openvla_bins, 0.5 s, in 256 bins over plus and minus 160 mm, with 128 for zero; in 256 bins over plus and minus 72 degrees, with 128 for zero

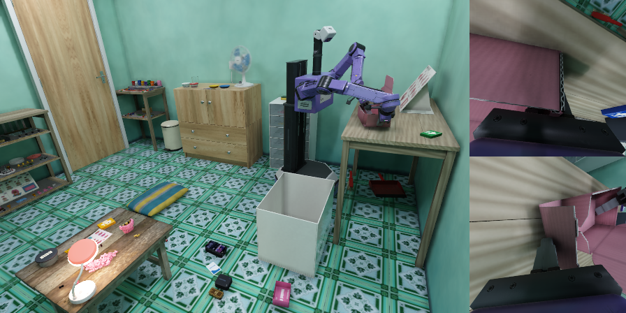R 829 -189 1496, 22 43 88, 16 -90 40, 0. L 909 -296 1770, 52 82 23, 27 -41 87, 18. Base. Camera 950, -7 -91 -40

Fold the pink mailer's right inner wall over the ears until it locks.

131 108 135 135 128 126 0 128 128 128 128 128 128 49 128 128 128
